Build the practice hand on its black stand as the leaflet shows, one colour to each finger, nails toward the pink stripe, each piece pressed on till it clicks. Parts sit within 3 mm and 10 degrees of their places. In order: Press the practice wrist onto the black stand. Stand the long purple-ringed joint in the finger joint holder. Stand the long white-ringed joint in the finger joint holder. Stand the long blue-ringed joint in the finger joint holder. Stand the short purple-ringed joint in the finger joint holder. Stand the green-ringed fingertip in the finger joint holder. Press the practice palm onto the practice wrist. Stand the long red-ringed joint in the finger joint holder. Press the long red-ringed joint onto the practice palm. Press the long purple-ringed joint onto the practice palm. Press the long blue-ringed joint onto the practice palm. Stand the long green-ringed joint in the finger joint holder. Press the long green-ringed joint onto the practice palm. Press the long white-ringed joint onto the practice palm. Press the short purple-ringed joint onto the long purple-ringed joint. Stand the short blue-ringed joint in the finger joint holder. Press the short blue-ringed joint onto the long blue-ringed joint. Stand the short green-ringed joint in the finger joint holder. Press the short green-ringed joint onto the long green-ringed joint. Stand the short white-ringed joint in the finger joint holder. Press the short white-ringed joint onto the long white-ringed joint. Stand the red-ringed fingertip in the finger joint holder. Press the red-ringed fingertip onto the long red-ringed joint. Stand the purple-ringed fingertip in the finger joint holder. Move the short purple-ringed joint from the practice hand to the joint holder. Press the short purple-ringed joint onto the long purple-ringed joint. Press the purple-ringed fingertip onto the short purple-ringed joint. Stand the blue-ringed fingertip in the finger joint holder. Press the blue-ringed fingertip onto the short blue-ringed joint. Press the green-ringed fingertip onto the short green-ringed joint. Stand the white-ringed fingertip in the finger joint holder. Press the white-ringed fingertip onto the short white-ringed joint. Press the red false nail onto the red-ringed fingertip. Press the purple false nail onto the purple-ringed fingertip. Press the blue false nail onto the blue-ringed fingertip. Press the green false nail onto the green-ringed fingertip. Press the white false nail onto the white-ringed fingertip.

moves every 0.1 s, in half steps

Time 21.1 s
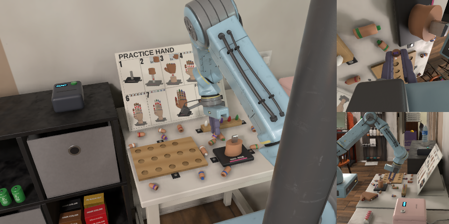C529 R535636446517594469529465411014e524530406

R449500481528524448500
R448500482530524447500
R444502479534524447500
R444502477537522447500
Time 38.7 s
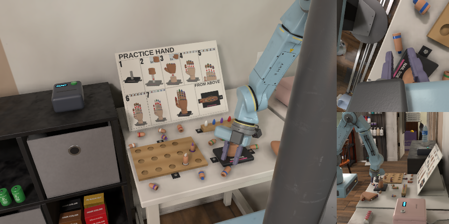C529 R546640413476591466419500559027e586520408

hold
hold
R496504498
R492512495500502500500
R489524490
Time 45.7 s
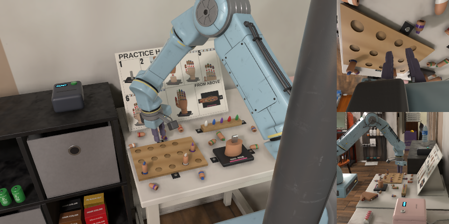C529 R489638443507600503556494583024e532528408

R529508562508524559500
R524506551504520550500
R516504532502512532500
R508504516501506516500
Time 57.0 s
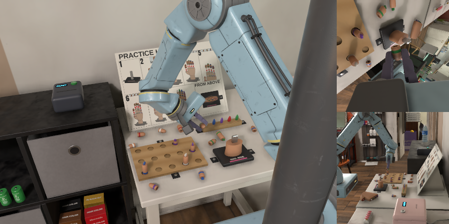C529 R524621433569571514564431534016e523520392

R428500485452444467500
R428500485448448464500
R430500484447450463500
R428502485445452464500
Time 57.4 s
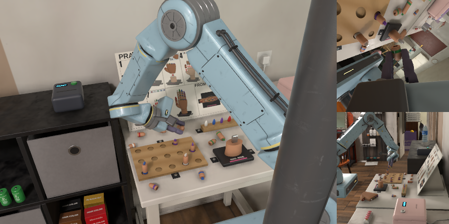C529 R506622430580556521518445581016e509529391

R430506484444456462500
R434524486444460462500
R436546487447464463500
R449568491457474471500
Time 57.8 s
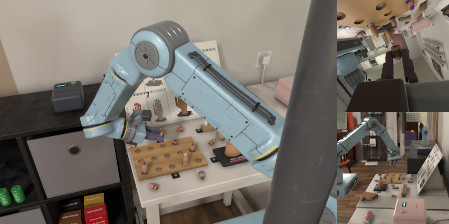C529 R492627426587542526480483596016e495543388

R464582492470482479500
R484564498483490489500
R494538499
R500514500498500501500
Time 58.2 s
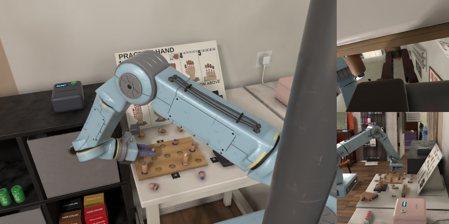C529 R487639425589537528470499596016e487557389

hold
hold
R504502502
R504506502503500501500
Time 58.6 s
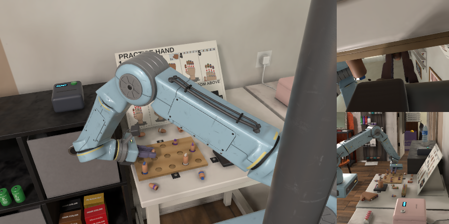C529 R487641426589538527471500596016e487557389

R504510502504500502500
R503514501
R501514502
R500510500
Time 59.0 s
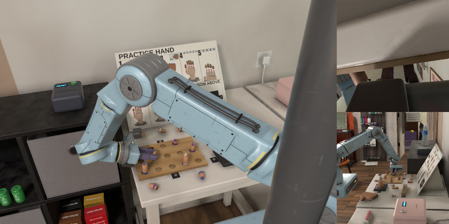C529 R488643426588538528471498596016e487559390

hold
R500502500
hold
hold
R500500500500500500510
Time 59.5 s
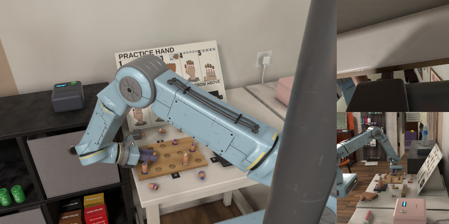C529 R488644426588538528471498596016e487559390

hold
hold
hold
hold
R501500497
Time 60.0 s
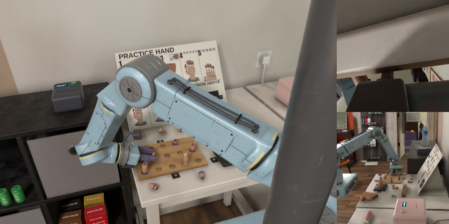C529 R488644426588538528471498596026e487559390

R501498494
R497490495
R492476495
R482450495e508470487
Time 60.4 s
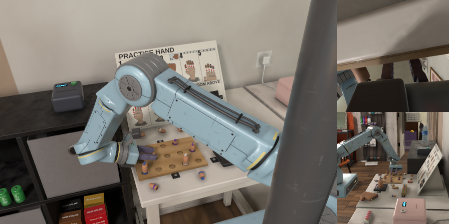C529 R487642425588538528471498596026e487557389

R476430492
R483432492505504504500
R498452497513508508503
R522474505526518519500
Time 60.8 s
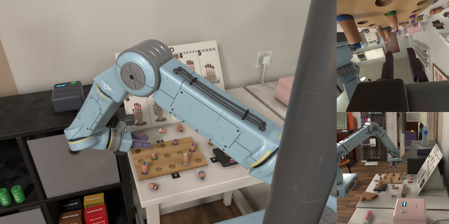C529 R484628424588540527473493596028e490549385

R542492509539526527500
R555498512550534532500
R561500513553540534503
R564500513555546536500
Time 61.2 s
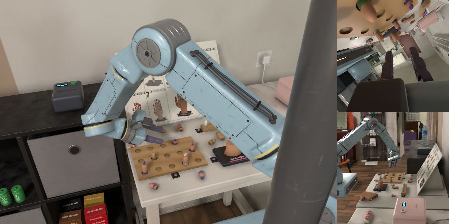C529 R495627426583551522502457590032e499539389

R564500513553548534500
R563498512551550534500
R561498513548552530503
R562500515547554529500
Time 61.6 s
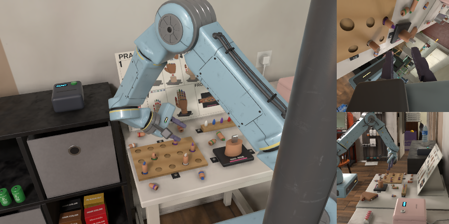C529 R509627429575564515546433559035e511529392

R562500515545556528500
R563498512544558527500e557466511
R564500513542562525504e556470509
R564500513540564524500
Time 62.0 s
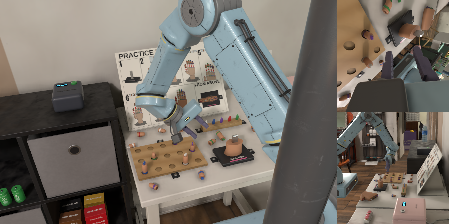C529 R521627431567574508573433515037e523522394

R563498512537564521500
R563498512534566519500
R564500513533568517504
R564500513530570516500
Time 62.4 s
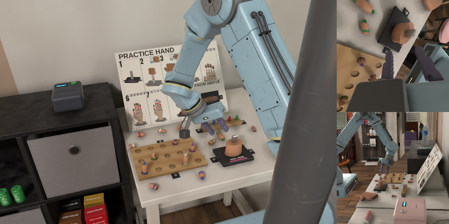C529 R536627435555584497573451453043e532517395

R564500513529570515500
R564498513527572511500
R563498512524574511503
R564500513520574509500
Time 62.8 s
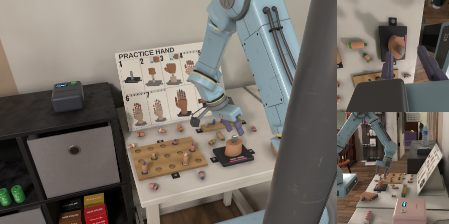C529 R550627437542590488539470413046e541515396

R564500513517574508500
R562500515515574505500
R564498513512576504504
R563500512510576501500
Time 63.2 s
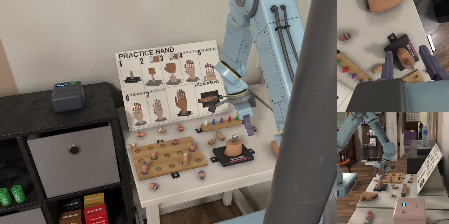C529 R562627440531593480493481402048e549515400

R565500512507578500500e538508525
R563500512503576498500e540512529
R565500512501576494504
R563500512500576493500
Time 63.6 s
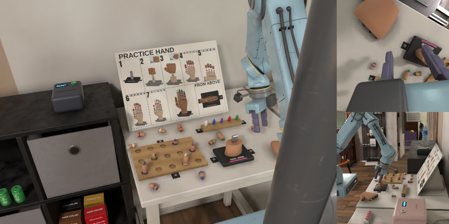C529 R578627443515594468433486427054e556518406

R563502512497576492500
R564508513493576490500
R564518513492574488503
R560532511490570488500
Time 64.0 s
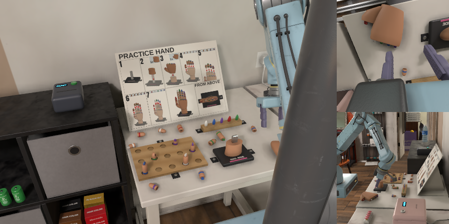C529 R591629446501592460403491476057e562525415

R555544512489564486500
R540546510491546489500
R525542505493528493500
R513528501498514497500e515524519
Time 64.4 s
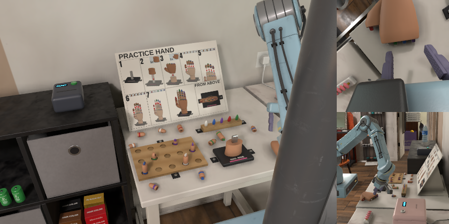C529 R601638448493588454401499514057e566537426

R503516501e512508507
R502504499500500500500
R500502500
hold
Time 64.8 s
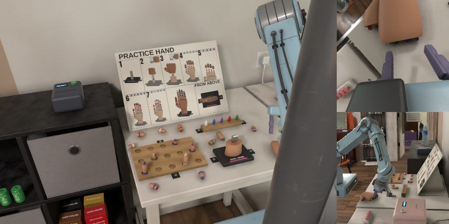C529 R601640448492588454401499516057e568538427

hold
R496506501
R491514497
R491524489497500499500
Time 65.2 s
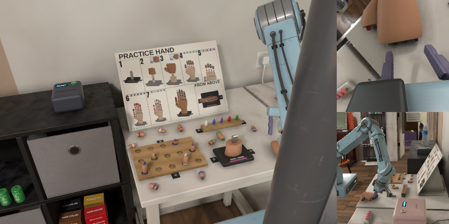C529 R600641448492588454401499516057e567538427

R495532484
R497528488
R497516492500500500486
R499506496
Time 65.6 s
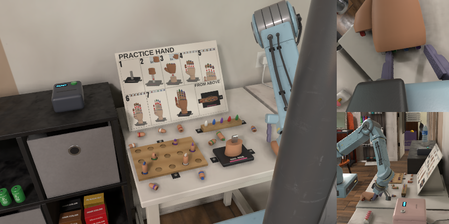C529 R599647445492588453401500516053e566541429

R501502497
hold
hold
hold
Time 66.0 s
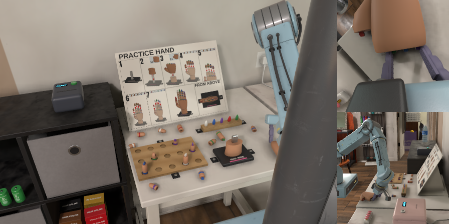C529 R599647445492588453401500516049e566541429

R500500500500500500490
R500494500
R500484500
R496458498499494503500
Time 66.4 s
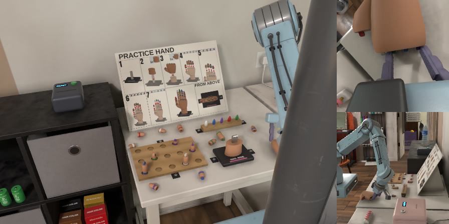C529 R599645445492588453401500516049e566540428

R491432497499486506500
R482408495496468512500
R471398492493452522500
R465394490490438528500
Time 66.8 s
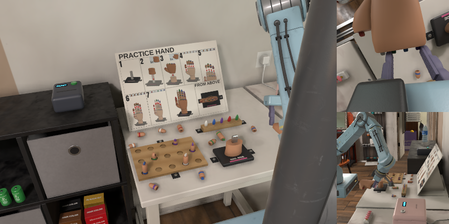C529 R594624443496586449402487487049e565528419

R461396487487432532500
R458402487485430536500
R459414488484432537500
R459438488483432540500
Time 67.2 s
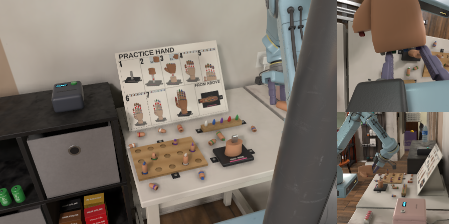C529 R586604441503580440428460443049e565518408

R459466488482434543500e508490487
R459486488481434544500e507498500
R459494488481434544500e502504506
R457500490479438545500
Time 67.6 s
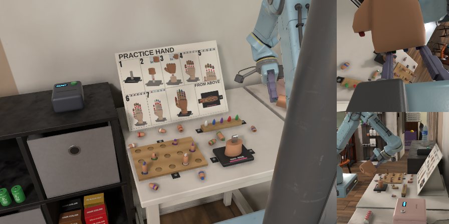C529 R578601438509574433473437427049e566516406

R459502488477440546500
R459500488477442549500
R459500488475444550500
R460500490473444551500
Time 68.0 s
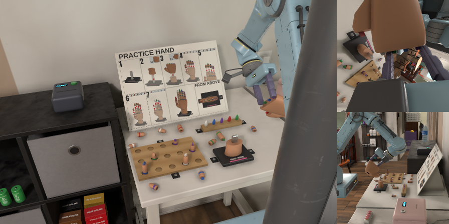C529 R568601436515564425536426444049e565518408

R459500488473446554500
R461500487471448555500
R461502487471450555500
R459500488469452558500
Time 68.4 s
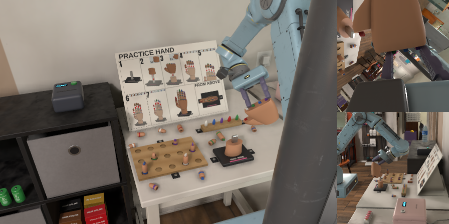C529 R559601433521555419580443482049e565522412

R459500488469456558500
R459500488468458557500
R459500488468460557500e508524523
R467500490472466549500
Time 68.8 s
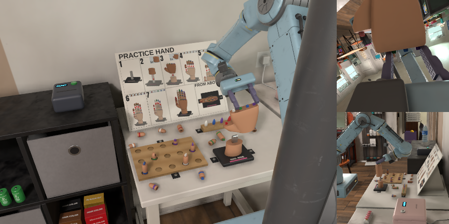C529 R550601430526544414596483520049e566526417

R476502492478476540500
R483504496488486525500
R494504499495494510500
R497502499
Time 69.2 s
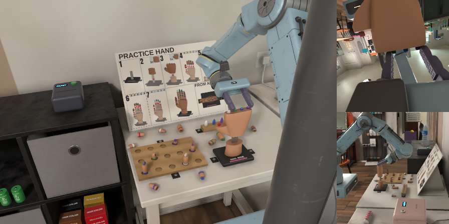C529 R548602430527541413596500530049e567529420

R499500498
hold
hold
R501502502498500501500
R499506503499500503500
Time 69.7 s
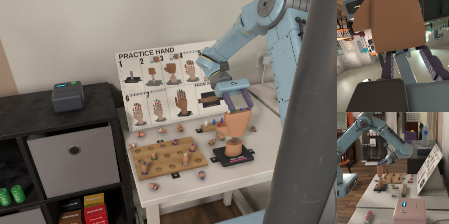C529 R548603430527541413596500530049e567529420

R499508503
R500510500
R500510500
R500508500
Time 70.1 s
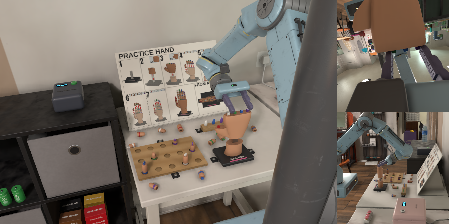C529 R547605430527541413596501530049e567530421

hold
hold
hold
R500506500
R500512500
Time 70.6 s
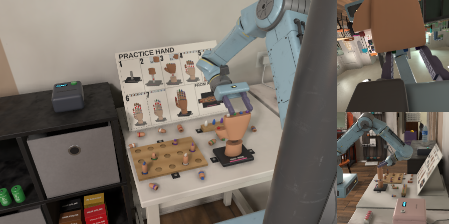C529 R548605430527542413596501530049e567531421

R500518500
R500520500
R500518500
R500514500
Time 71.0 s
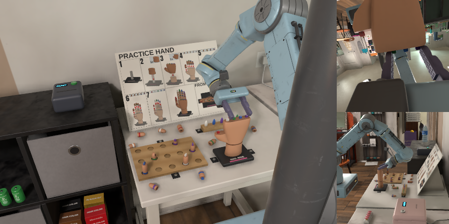C529 R547610430527541413596501530049e566533423

R500514500
R500514500
R503516501499500503500
hold
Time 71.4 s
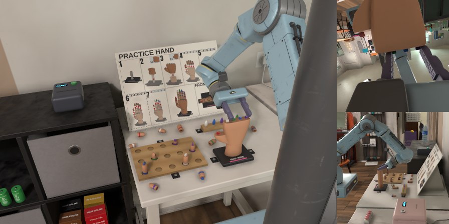C529 R547610430527540413596499529049e566534424

R502510499
R502506499
R502502499
R502498499
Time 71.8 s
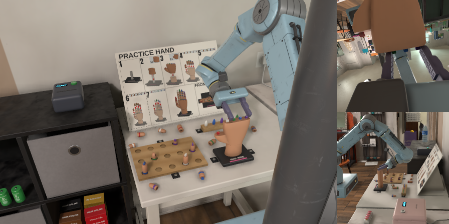C529 R547610430527541413596499529049e566534424

R502496499
hold
hold
R500498500
R500502500499500503510
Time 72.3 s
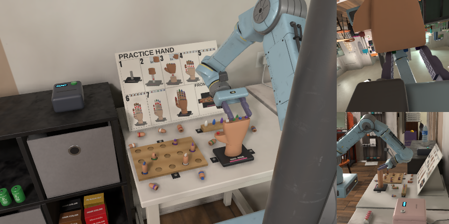C529 R547610430527542413596500529049e566533423

R502502499499500503505
hold
hold
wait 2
R500500500
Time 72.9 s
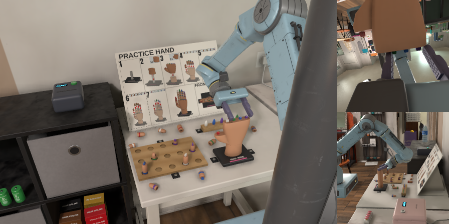C529 R547610430526542413596501529054e566534423

R499494506
R497486509
R494484513501500502500
R489490519506500501496
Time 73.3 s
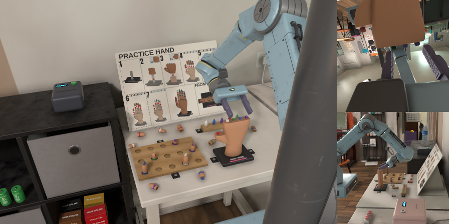C529 R547608431526542413596501529054e566533423

R475510528514500503500
R460528538525502505493
R445542550534502509500
R437550560541502512496
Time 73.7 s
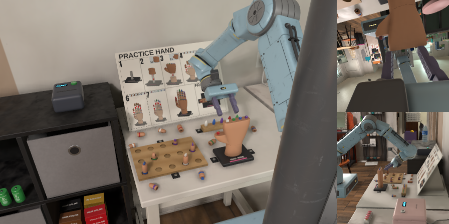C529 R538613440523557422596500529045e562535424

R432554564544502512500e479518511
R430554565545502511495
R432554564545504511500
R430556565546504513495
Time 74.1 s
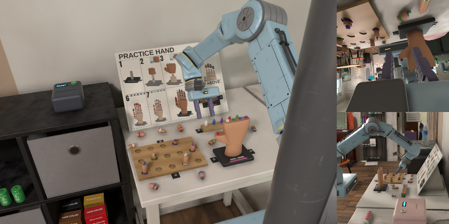C529 R523625453516581444596499527036e556539427

R431554566546504513500
R432552564545504511497
R439546556541502512500
R451538546533502510500
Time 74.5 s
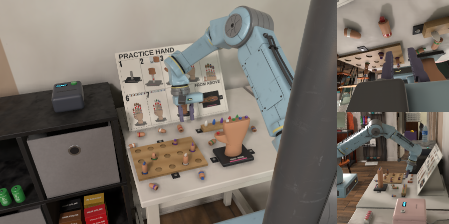C529 R509636467508596472597500525027e549543428

R469526532523502506500
R485514517512502504500
R494504506
R498500501503500501500
